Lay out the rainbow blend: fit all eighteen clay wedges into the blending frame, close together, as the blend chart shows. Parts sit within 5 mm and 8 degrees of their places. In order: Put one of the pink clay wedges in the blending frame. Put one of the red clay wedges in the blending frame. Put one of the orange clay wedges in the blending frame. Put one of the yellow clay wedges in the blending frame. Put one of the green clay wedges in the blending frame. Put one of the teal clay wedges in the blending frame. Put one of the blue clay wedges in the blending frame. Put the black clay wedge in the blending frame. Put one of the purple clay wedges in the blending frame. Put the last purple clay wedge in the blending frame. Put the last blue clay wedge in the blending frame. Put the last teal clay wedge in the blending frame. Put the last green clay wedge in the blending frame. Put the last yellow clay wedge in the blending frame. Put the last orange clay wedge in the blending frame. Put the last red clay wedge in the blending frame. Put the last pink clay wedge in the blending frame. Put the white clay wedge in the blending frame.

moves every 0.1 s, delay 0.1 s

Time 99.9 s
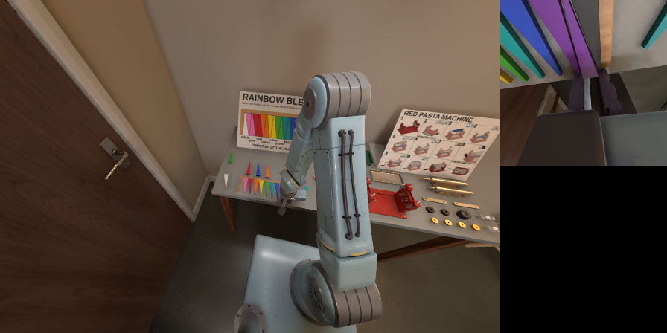C554 R540680330500600499599500483020e542548322

hold
hold
hold
R499492497
R498482495500500500503
R499473496
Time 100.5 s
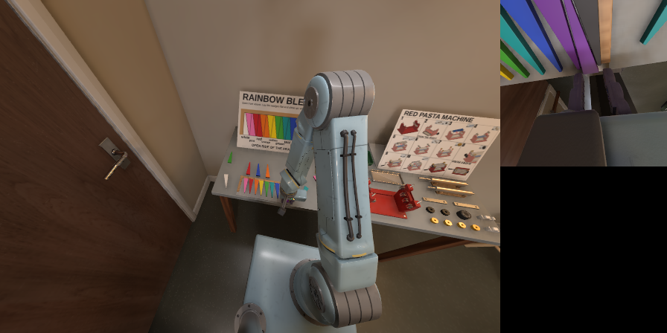C554 R540678329500600499599500483026e543547321

R500467499
R500467500
R500471500e515480473
R500483500e510489484
Re504497496
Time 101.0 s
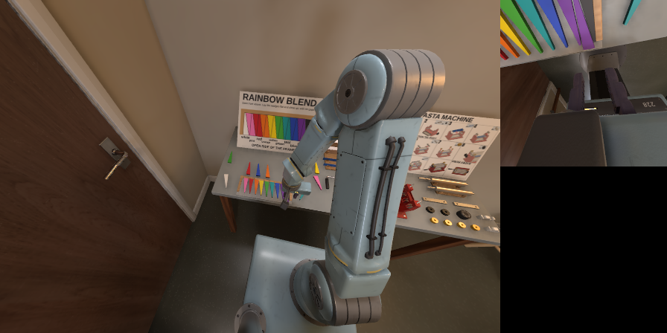C554 R540662329500600500599500483029e549534306

hold
hold
R500500500
R499500502
R497501508500500499500
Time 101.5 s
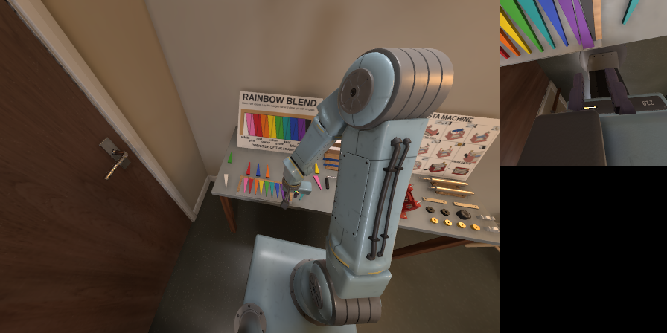C554 R540661329500600499599500483029e550533305

R494502516
R489502523500500499500
R485501529501500498500e482508510
R480501533e476510511
R476501535500500499500e476512511
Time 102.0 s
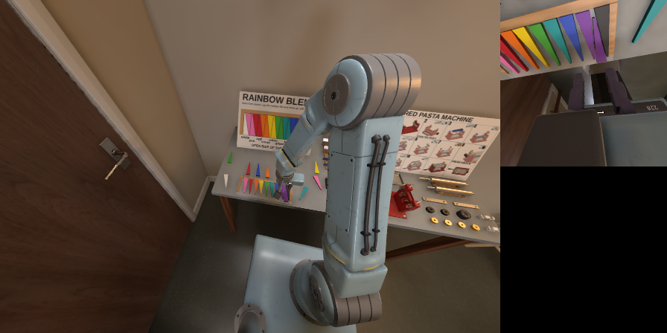C554 R533662342502600500599498483029e543537310

R473501536e476514511
R470500534500499500500e475513510
R468499531500498501500e475513508
R469499527501498501500e476512506
R471498522501498501500e479511504
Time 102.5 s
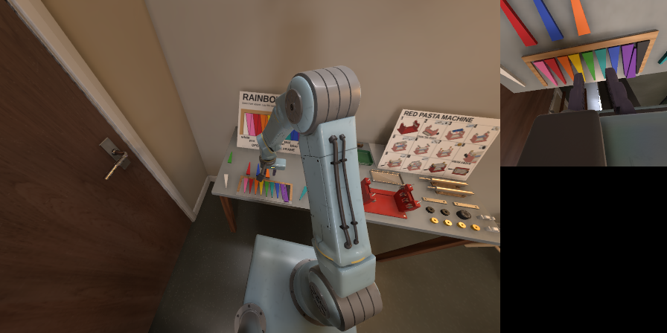C554 R517662360502600500599498485029e529545315

R475498517e483508503
R482499511500499501500e488506502
R490499506e494503501
Re498501500
hold
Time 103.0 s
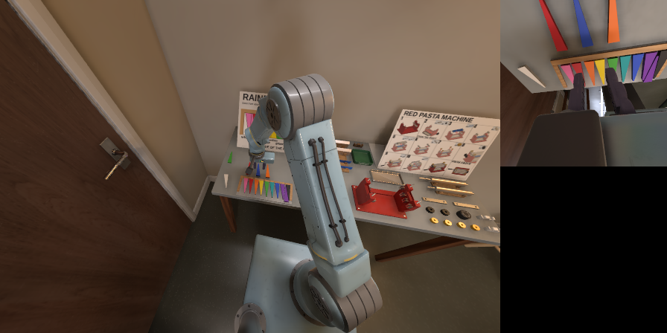C554 R508662365501600500599499487029e524548316

hold
R500524503500499501500
R500546505
R500540504
R501520500
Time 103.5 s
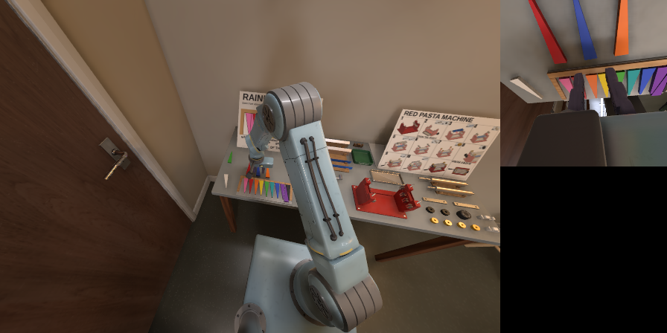C554 R508675366500600499599500488029e522556323

R501507500
hold
hold
hold
R499505500
R499509501
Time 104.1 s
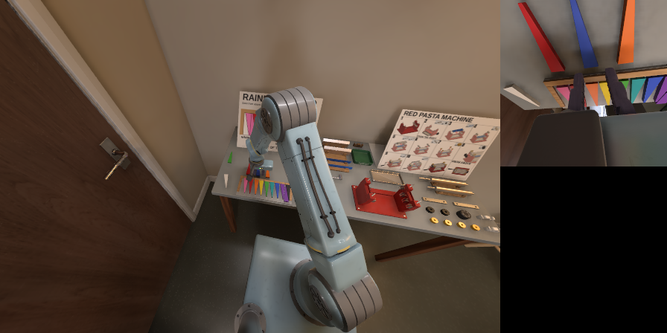C554 R509677367500600500599500488029e522557325

R499511501
R500510500
R501507500
R502504500
R502502500
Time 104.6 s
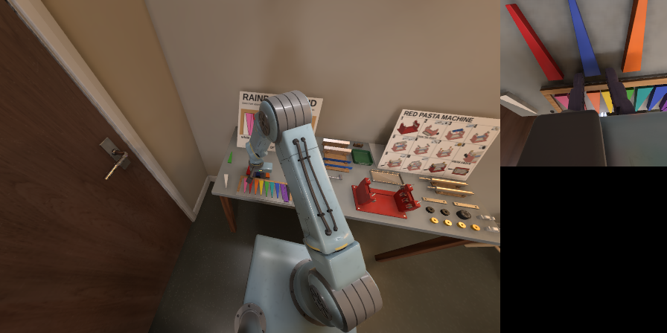C554 R509682367500600500599500488029e521561327

hold
hold
R500499500500500501471
hold
R500500500500500500500
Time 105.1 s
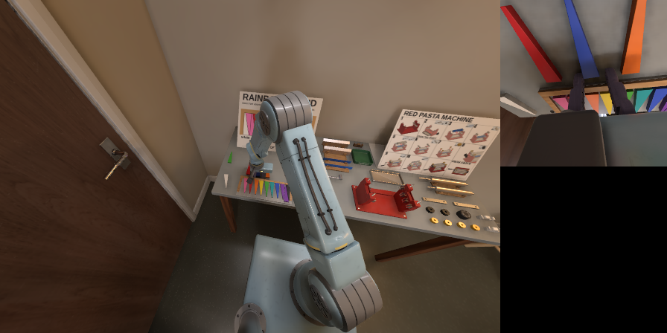C554 R509682367499600500599501488029e522561327

hold
hold
hold
hold
hold
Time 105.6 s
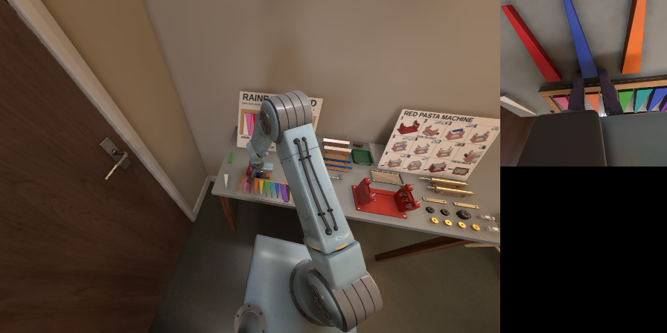C554 R509682367499600500599501488020e522561327

R500492500
R501484499
R506482491
R512485481
R519488469500501500500
